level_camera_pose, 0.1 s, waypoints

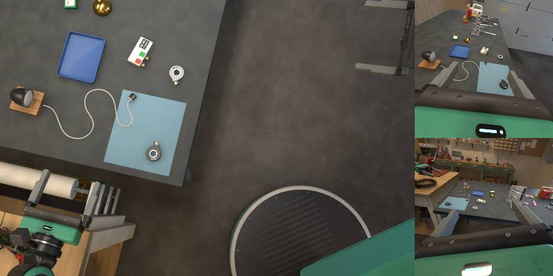R 314 759 339, -98 12 16, 12 -28 95, 110. L -287 860 57, 23 28 93, 97 -1 -23, 102. Camera 1933, 0 98 17, 100 0 0
R579690335402512516512472595110 L428715264523528593597499477102

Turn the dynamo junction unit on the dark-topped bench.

L435722292526537589596501472085
